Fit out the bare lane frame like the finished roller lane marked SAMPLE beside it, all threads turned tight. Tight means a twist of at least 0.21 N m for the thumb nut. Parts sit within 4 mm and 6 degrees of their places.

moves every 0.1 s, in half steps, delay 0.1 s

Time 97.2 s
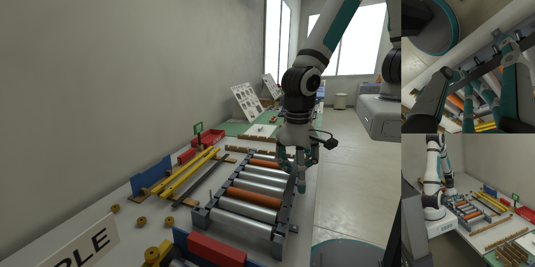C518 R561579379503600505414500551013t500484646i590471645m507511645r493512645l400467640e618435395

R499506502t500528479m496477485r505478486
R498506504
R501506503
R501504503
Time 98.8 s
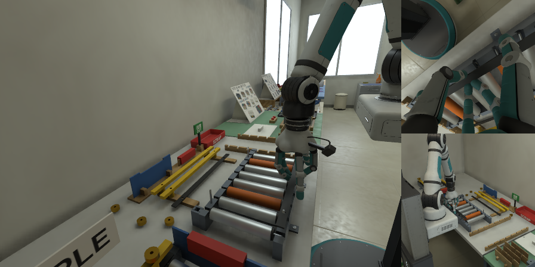C518 R561585379500600499415500552013t500484646i590471645m508511645r493511645l400467640e615437395

hold
hold
hold
R504500502
R501502503503500499500
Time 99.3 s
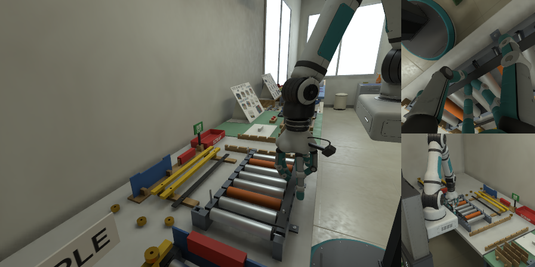C518 R561585379499600498415500552013t500484646i590471645m508511645r492511645l400467640e615437395

R501504503
R501502503503500499500
R504502502t500529478m499477487r501478487
hold
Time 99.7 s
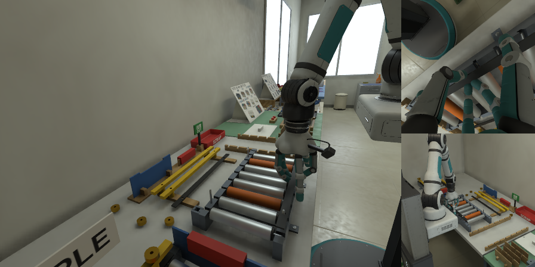C518 R561586379500600500415500552013t500484646i590471645m508511645r492511645l400467640e614438395

R503500499
R498500499
R501500498
R503500497
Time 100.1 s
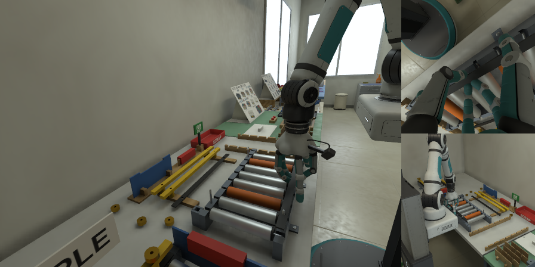C518 R561587379500600500415500552013t500484646i590471645m508511645r492511645l400467640e613438394

R504498500
R503498503501500498500
Rm500477487r501478488
hold
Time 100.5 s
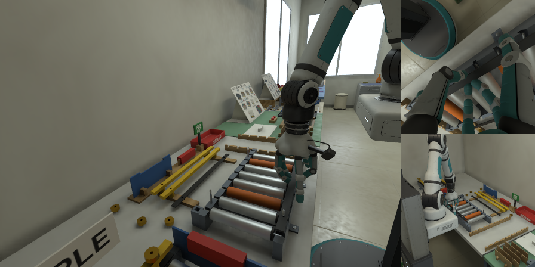C518 R561587379501600500415500552013t500484646i590471645m508511645r492511645l400467640e613438394

hold
R501500503499500502500
R501502503
R504504502497500501500
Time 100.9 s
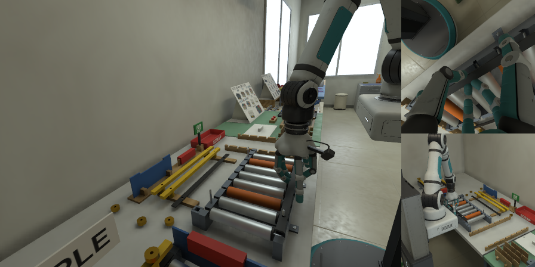C518 R561587379501600500415500552013t500484646i590471645m508511645r492511645l400467640e613438394

R505502498497500503500
R504502502m501477488r500478488
R500502504
R501502503
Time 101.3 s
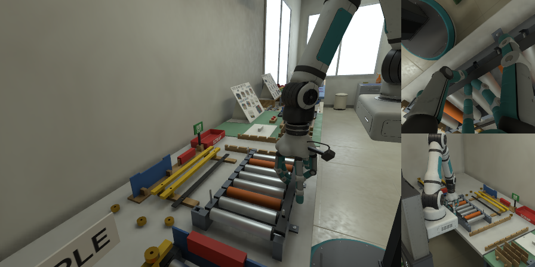C518 R561588379499600499415500552013t500484646i590471645m508511645r492511645l400467640e613438394

R504502500497500501500
R505504498
R502506501
R502510501502500501500
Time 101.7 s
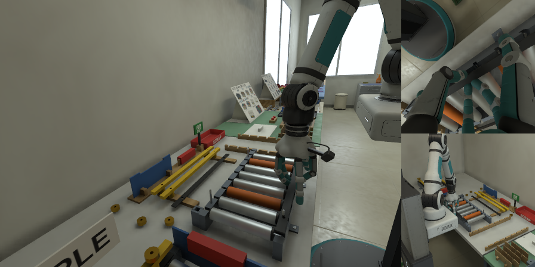C518 R561589379499600498415500552013t500484646i590471645m508511646r492511645l400467640e612439395

R502514501503500503500
R503510499504498506500
R504506500505498509500r499478488
R504504500506500511500
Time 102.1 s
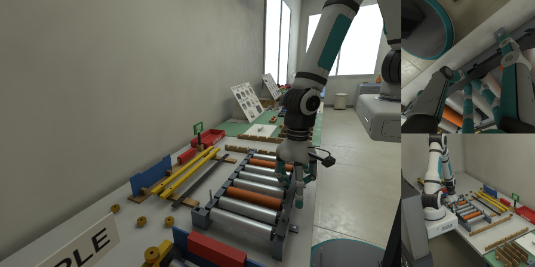C518 R561592379496600500414497552013t500484646i590471645m508511646r492511645l400467640e610440393

R504504500506500511500
R504502500505500509500
R504502500505500509500
R504504500503500508500
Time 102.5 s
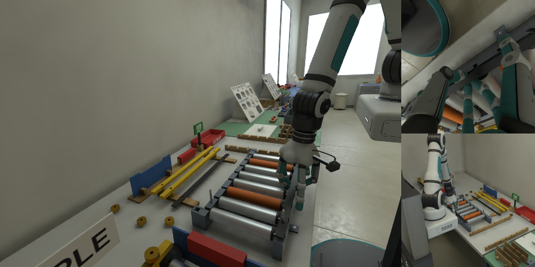C518 R561593379489599504415488551013t500484646i590471645m508511646r492511645l400467640e611440392

R503504499502500505500
hold
hold
hold
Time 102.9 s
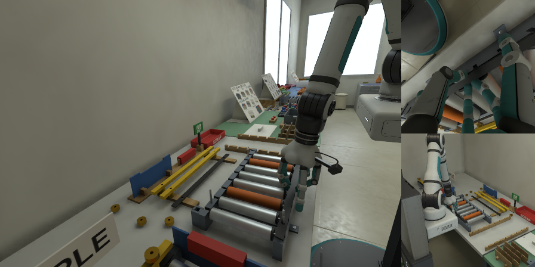C518 R561594379486599506416485551013t500484645i590471645m508511646r492512645l400467640e612440390

Rt500516490m499488494r501489495
Rt500500501m500499500r500499500
Rt500499500m501500500r499500500
Rm501500500r499500500
Rt500500499r499500499
Rt500499499m502500499r499500499
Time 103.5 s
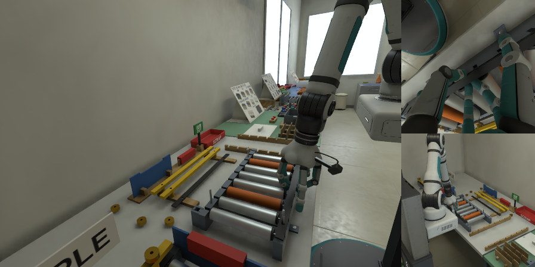C518 R561594379486599506415485551017t500482646i590471645m508514646r492514646l400467640e612440390

Rt500497499m504502499r497502499
Rt500497500r496502500
Rm504502500r496502500
Rt500501500m503502501r497502501
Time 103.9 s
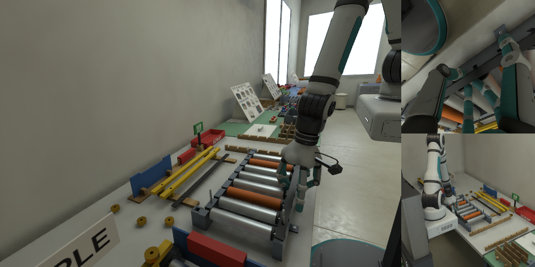C518 R561594379486599506416485551022t500479645i590471645m510514645r490515644l400467640e612440390

R498486504t500501500
R494464504
R474454511i507498496m501502501l496499497
R443458522499500497500t500499501i513496492r500501501l492497494
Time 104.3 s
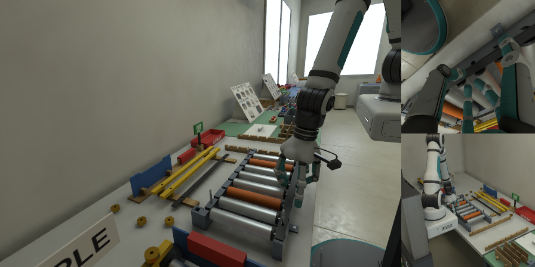C518 R560589379486599506415485551025t500480645i590471645m513516646r488516645l400467640e614438392

R415472532500500496500t500498501i516495490m500502501r500502501
R405486536498500495500i513496491l495499496
R402494537498500495500i510497492l496499497
R402494537i507498494l496499497
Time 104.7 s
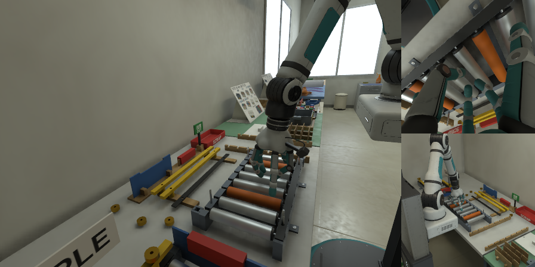C518 R542584386489599504415489551027t500478646i606466635m513518647r488518646l395466636e610440396

R403492535499498497500r499500501
R403492535498498495500i503499497l496499496
R403492535l495499495
R403494535499500497500l496499496
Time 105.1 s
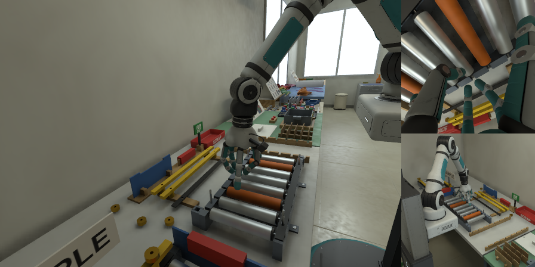C518 R521583393493600503414493551028t500478646i612464630m513518647r487518647l391465633e599448400

R405494536499500497500
R405494536497500497500
R403492535497500497500
R403492535499500497500
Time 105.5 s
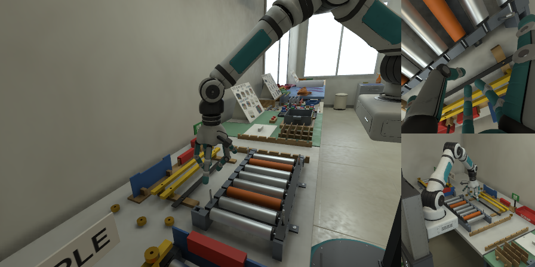C518 R500582400497600501414496551028t500478646i612464629m513518647r487518647l388464630e588460404

R410494534499500497500
R420496529499498497500
R431496525
R452508517498500499500
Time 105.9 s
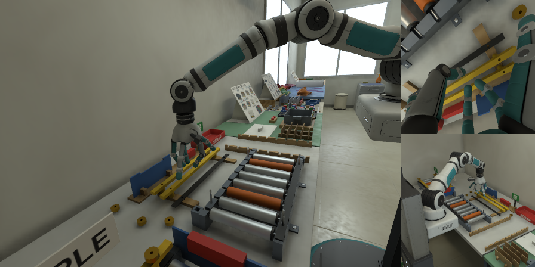C518 R481582407500600501413500550028t500478646i613464629m513518647r487518647l388464629e577478407

R475520509
R491518505
hold
hold
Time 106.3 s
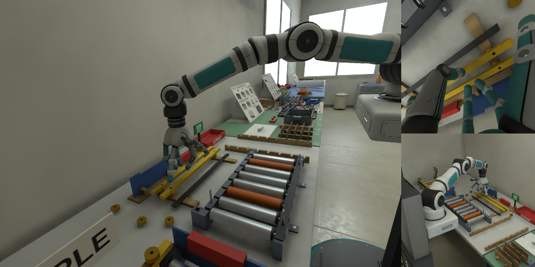C518 R476585409501600500414501550028t500478646i613464629m513518647r487518647l388464629e573491408

hold
R517506522
R528514547
R539518566
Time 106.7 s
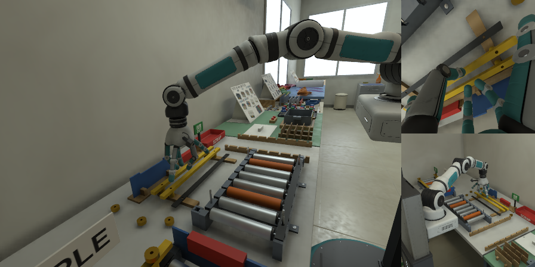C518 R477586412500600500414500550028t500478646i613464629m513518647r487518647l388464629e573490409

R544520571
R542528565
R535532552502500501500
R522534531
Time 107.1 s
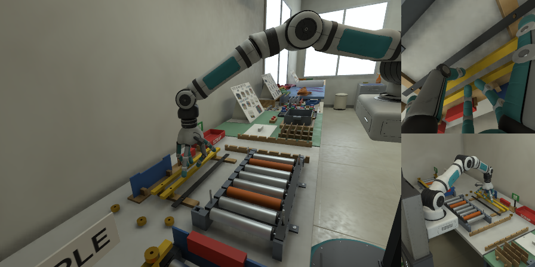C518 R485592426500600500414500550028t500478646i613464629m513518647r487518647l388464629e576483416

R510530513
R504520502
hold
Rr500501500
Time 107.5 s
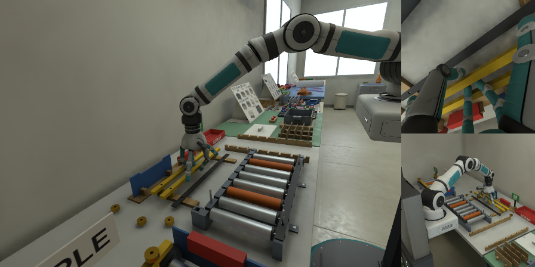C518 R487598428500600500414500550028t500478646i613464629m513518647r487517647l388464629e576485418

hold
Rt500501500m499499500r502498500
Rt500505500m497496500r503496500
Rr503496500
Rt500505500m497496500r504495500
Rt500505500m497495500r501499500
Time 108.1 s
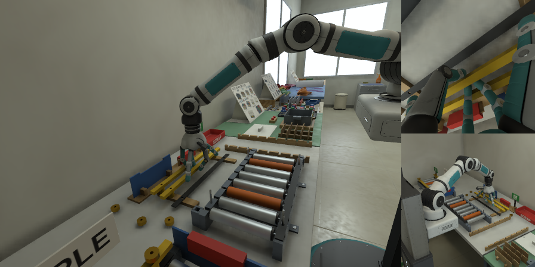C518 R487598428500600500414500550021t500482647i613464629m511515647r489515647l388464629e576485418

Rt500505497i500500501m497496497r503495497
Rt500515490i498501502m492488491r509487490l503501503
Rt500525482i495502505m487480484r514479484l505501505
R504492502t500528480i494502505m487479484r514478483l506502505
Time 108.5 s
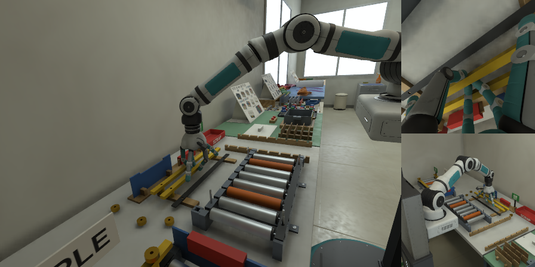C518 R487598428500600500414500550016t500484646i613464629m508513646r491513646l388464630e576485418

R504470500t500527480i494502505r512479485l506502505
R508444497i494502505m489480485r511480485l506502505
R527426483i494502505m490480485r510479485l506502505
R553422468i494502504l506502504
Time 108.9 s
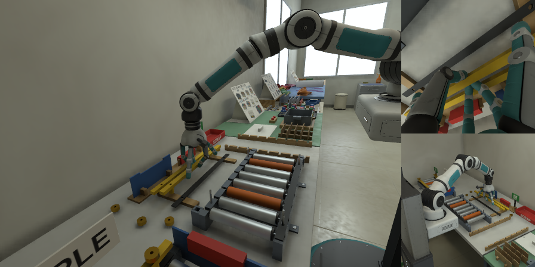C518 R487592428500600500414499550013t500485645i606466635m507512645r493512645l395466636e577481417

R574436453501500498500i494502504l504501503
R584454444i493502504m491479485r509479485l502501501
R590468440503500499500i493502504l503501502
R591470443i493502504l502501501
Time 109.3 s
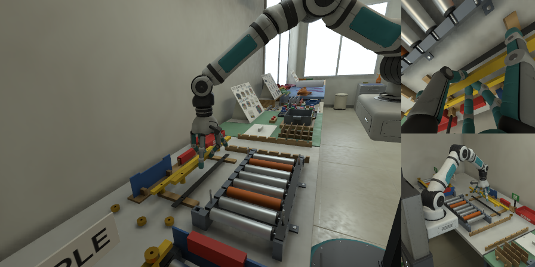C518 R501580419500600501414499550013t500485645i598468640m507512645r493512645l400468640e587462413

R592470441502502496500i494502503r509478485l503501502
R590470440
R590470440501500498500
R592470441501500498500i498500501m492479485r508478485
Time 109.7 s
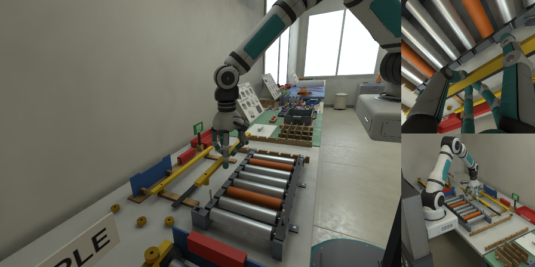C518 R520574406501600503414499551013t500485645i591471644m507512645r493512645l404469642e599447406

R592468441
R589470442502500496500
R589470442m493478486r507478486
R590470440501500498500
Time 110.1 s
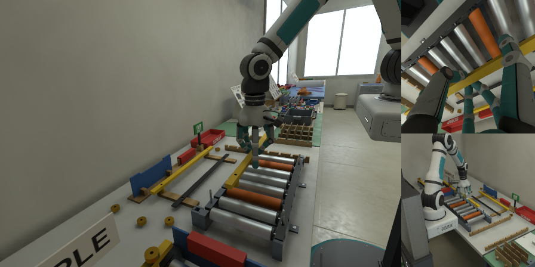C518 R539568393501600504414499551013t500485646i589471645m507512645r493512645l404469643e613437401

R590470440501502498500
R586478445
R559508462501500498500
R529540482m494478486r506477486
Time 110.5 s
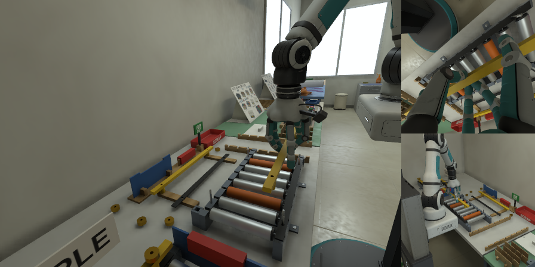C518 R557563381502600505414499552013t500485646i589471645m507512645r493512645l404469643e628430399

R509554495
R503544499
R502524501
R504506502500500500500
